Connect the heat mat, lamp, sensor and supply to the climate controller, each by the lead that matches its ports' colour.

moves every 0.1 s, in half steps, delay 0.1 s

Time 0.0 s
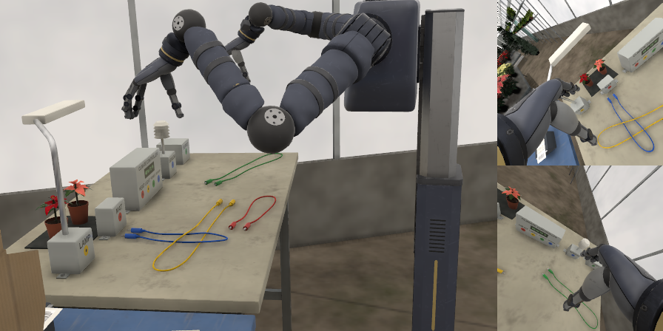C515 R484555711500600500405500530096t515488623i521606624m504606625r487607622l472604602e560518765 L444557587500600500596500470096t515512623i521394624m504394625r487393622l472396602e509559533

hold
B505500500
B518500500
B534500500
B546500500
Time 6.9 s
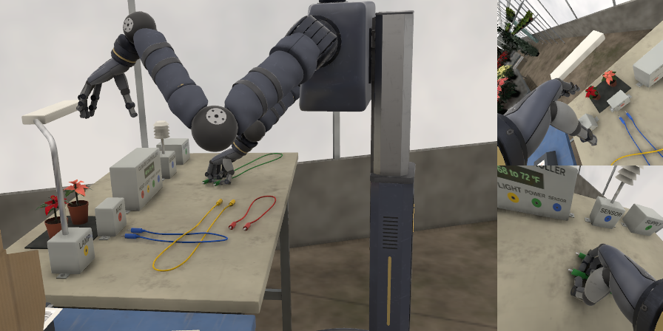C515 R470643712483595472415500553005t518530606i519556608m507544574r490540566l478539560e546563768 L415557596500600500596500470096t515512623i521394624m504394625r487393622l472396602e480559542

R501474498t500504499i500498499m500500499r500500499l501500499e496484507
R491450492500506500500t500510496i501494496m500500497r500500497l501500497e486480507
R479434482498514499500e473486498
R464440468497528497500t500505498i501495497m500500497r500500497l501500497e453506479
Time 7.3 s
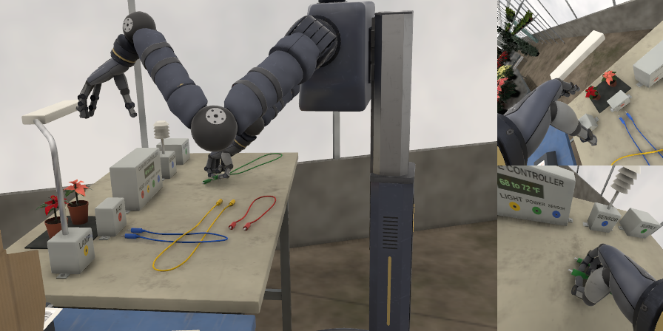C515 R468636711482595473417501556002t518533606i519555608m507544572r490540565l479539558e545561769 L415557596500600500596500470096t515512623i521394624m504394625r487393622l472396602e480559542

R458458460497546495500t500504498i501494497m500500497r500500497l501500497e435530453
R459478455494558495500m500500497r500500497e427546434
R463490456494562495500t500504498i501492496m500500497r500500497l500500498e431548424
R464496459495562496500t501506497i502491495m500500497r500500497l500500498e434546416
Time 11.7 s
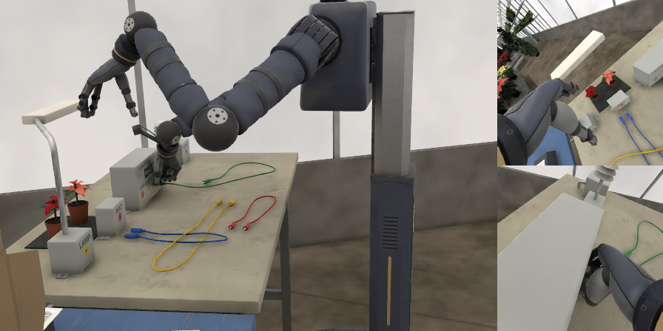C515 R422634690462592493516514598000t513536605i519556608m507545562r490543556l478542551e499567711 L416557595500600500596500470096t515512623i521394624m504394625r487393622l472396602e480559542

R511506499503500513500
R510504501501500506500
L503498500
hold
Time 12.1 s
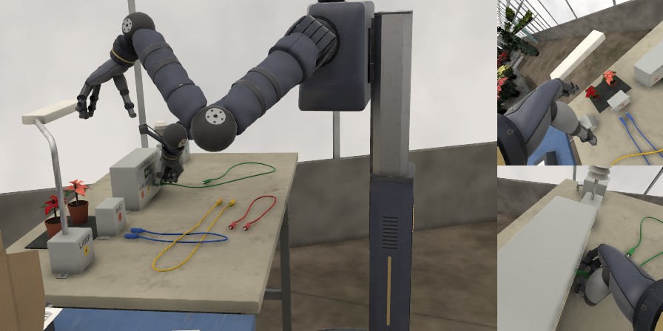C515 R422634690455589494516514598000t514536606i519556608m507545562r490543556l478542551e501569715 L415557596500600500596500470096t515512623i521394624m504394625r487393622l472396602e480559542

hold
R499504502
R486504504
R479504506
R478504508
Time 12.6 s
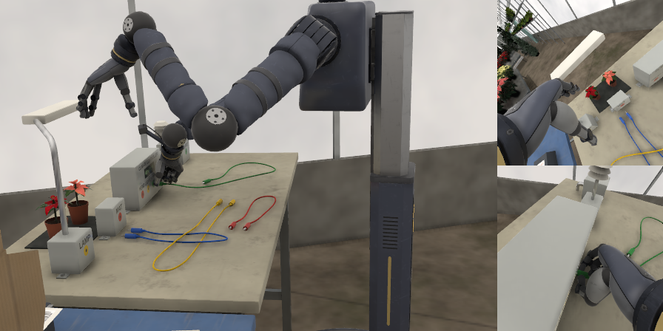C515 R422634690456590494516514598000t513536605i519556608m507545562r490543556l478542551e501568714 L416557596500600500596500470096t515512623i521394624m504394625r487393622l472396602e480559542

R482504506
R491504505
hold
hold
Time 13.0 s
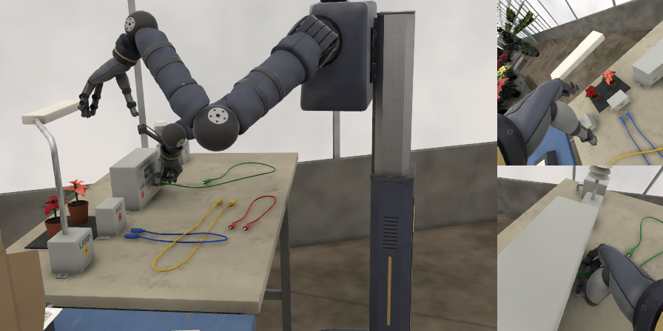C515 R422634690455589494516514598000t512536605i519556608m507545562r490543556l478542551e501568713 L416557595500600500596500470096t515512623i521394624m504394625r487393622l472396602e480559542

R491504505
hold
Rt508522486i506476482
R492504504t504511494i503488493
R495504503t500499500i500499500
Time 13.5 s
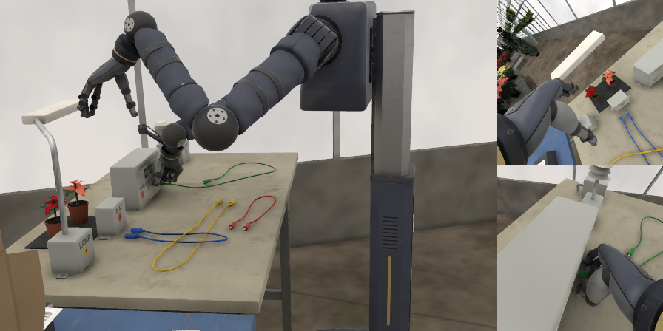C515 R422634690455589494516514598000t512536605i519556608m507545562r490543556l478542551e501569713 L416557595500600500596500470096t515512623i521394624m504394625r487393622l472396602e480559542

Rt500498500i500501500
R495506503t500497501i500502500
R497506503t501496500i500503500
Rt502491502i499510500m500499504r500499502l500499501
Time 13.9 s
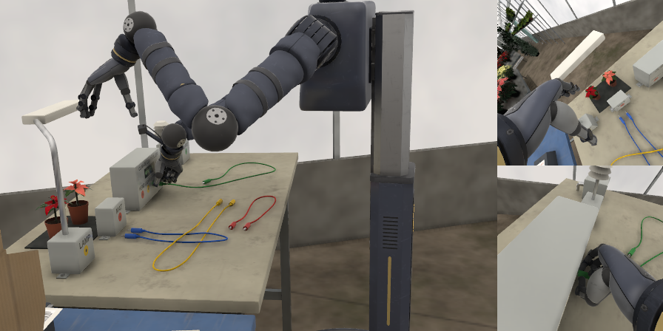C515 R422634690455589494516514598003t512533606i518558608m507545562r490543556l478542551e501569714 L416557595500600500596500470096t515512623i521394624m504394625r487393622l472396602e480559542

R510496501t504490502i499511500m500498507r500498506l501498505
R527482499t504495501i499511500m500498508r500499504l500499503
R548466496501496498500t503501500i500503500m500500506r500497504l501499505
R565450497501490498500i500499500m499501505r500498504l501499504
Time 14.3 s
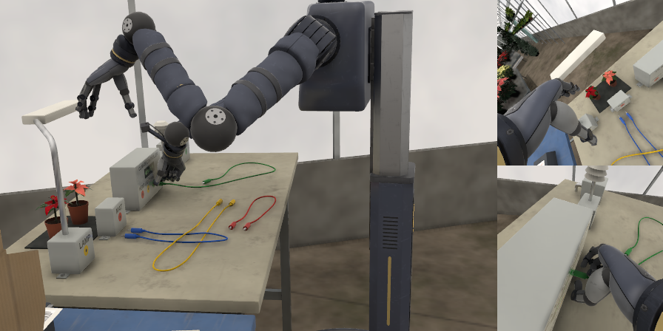C515 R425632689455589494516514598017t516524607i517570608m507543570r490541560l478540555e502569716 L415557596500600500596500470096t515512623i521394624m504394625r487393622l472396602e480559542

R572454513503474497500i500497500
R570468538507454495500l501499502
R564484554508442494500m500500501r500501502l500500501
R557494560508440494500l500500501e558466614
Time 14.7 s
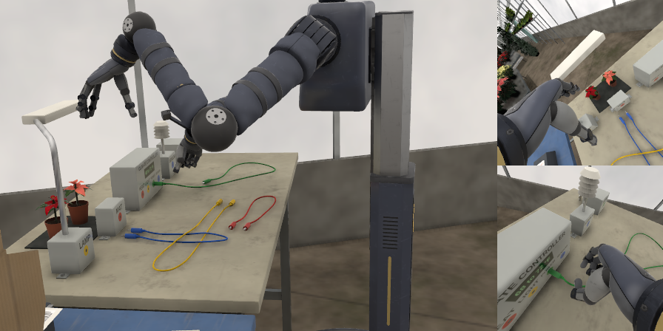C515 R440624694460591487492511599013t517527607i517567608m506544574r490539564l479539559e509569734 L415557595500600500596500470096t515512623i521394624m504394625r487393622l472396602e480559542

R551502561509440495500e561458605
R548502561510440498500e567454598
R550506562510440498500e576454593
R550508565510440498500e584452583
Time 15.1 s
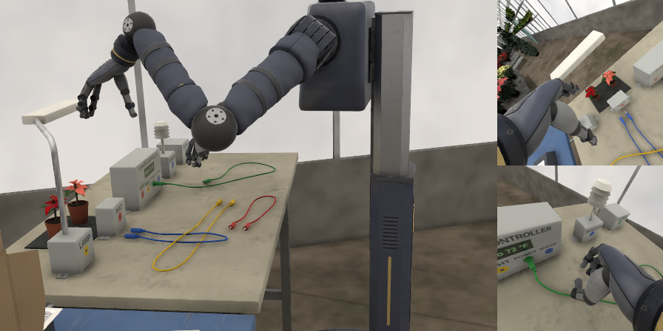C515 R451624706470593478450505587013t517527607i517567608m506543574r490540566l478539559e522561756 L415557596500600500596500470096t515512623i521394624m504394625r487393622l472396602e480559542

R553520568508446499500e586458569
R550532568507456501500e583466554
R545538556503472500500e566480534
R532536540500486500500e543492517
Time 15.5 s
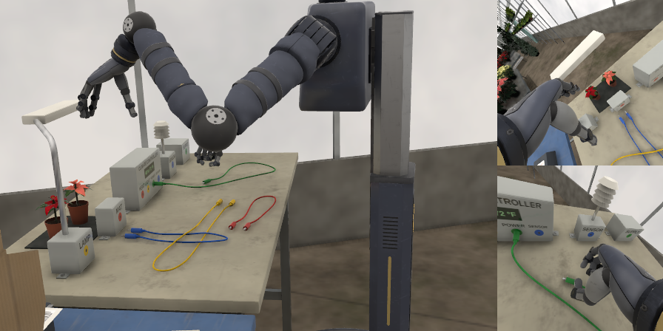C515 R462629721480595475423500563013t517527607i517567608m506543574r490540566l478539559e539552771 L415557596500600500596500470096t515512623i521394624m504394625r487393622l472396602e480559542

R518526523
hold
hold
hold
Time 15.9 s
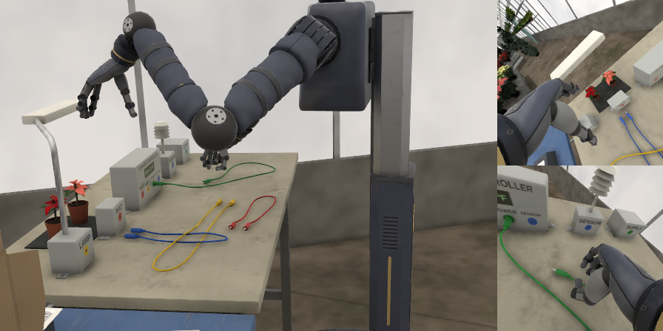C515 R466633725481594473420501560013t517527607i517567608m506543574r490540566l478539559e545551774 L415557596500600500596500470096t515512623i521394624m504394625r487393622l472396602e480559542

R491508489
R481518479500498500500
R478526471
R476528472
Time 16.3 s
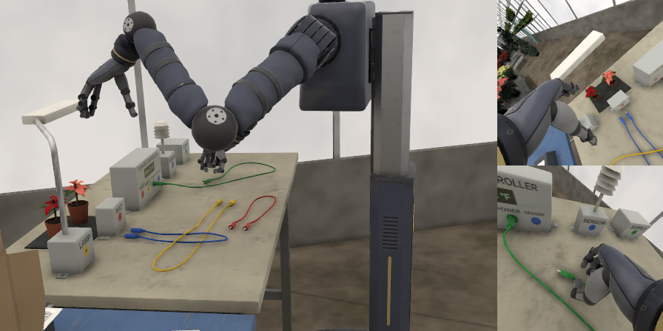C515 R463636722481594473420501560013t517527607i517567608m506543574r490540566l478539559e543553772 L415557596500600500596500470096t515512623i521394624m504394625r487393622l472396602e480559542

R484526479
R491524489502498501500
R498524496
R501520498500500500500
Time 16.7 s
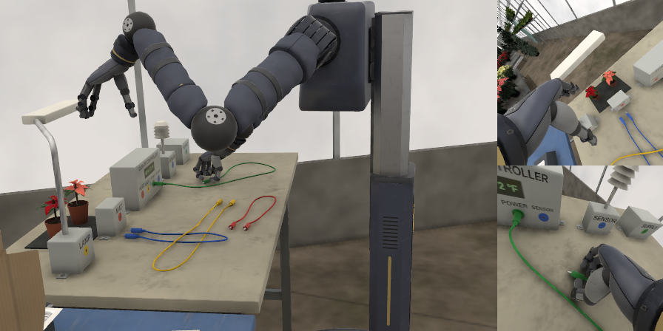C515 R460642718481595474419500559013t517527607i517567608m506543574r490540566l478539559e539558768 L415557596500600500596500470096t515512623i521394624m504394625r487393622l472396602e480559542

R500510500
hold
R500508500
hold
Rt501503501i500496501
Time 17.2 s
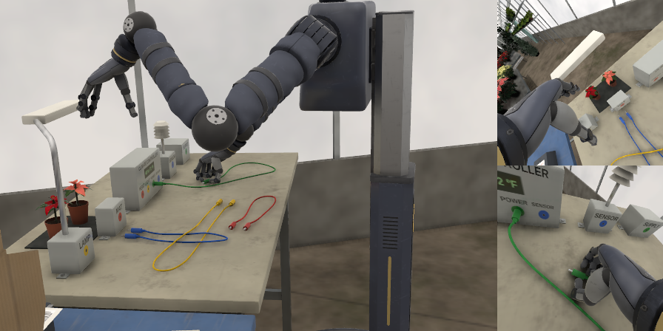C515 R460643718481595473419500559013t517527606i517567607m506543574r490540566l478539559e538559767 L416557596500600500596500470096t515512623i521394624m504394625r487393622l472396602e480559542

Rt500504501
R500510500i500495500e494500498
Rt500503500i501495500
Ri501495500
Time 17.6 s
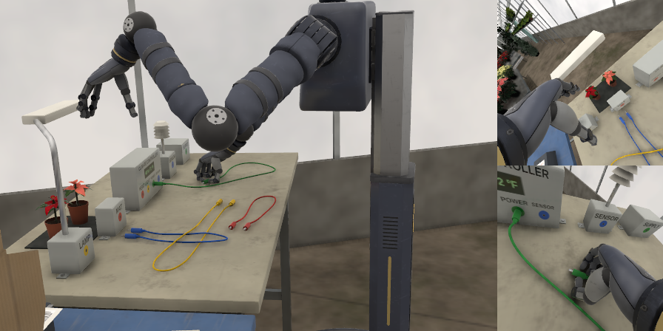C515 R460643718481594473419500559008t517530606i518563608m506543574r490540566l478539559e538559767 L416557595500600500596500470096t515512623i521394624m504394625r487393622l472396602e480559542

Rt500502500i500495500
Rt500503501i500495501
Rt500503501
Rt500501501i501496501
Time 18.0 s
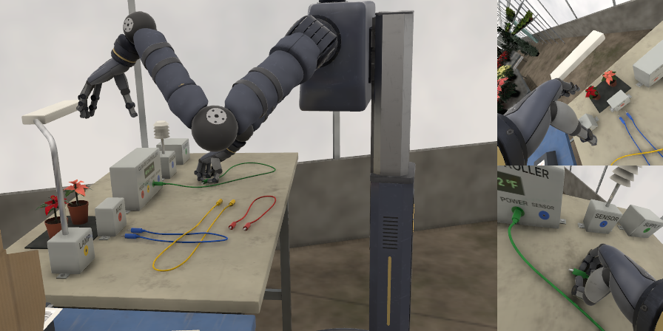C515 R460643718480594474419500559004t518532606i518558608m506543574r490540566l478539559e538559767 L415557596500600500596500470096t515512623i521394624m504394625r487393622l472396602e480559542

Rt500503498i501497498m500500499
Rt500508496i501493495m500500497r500500497l501500497
Rt501512494i502490493
Rt501510495m500500497r500500497
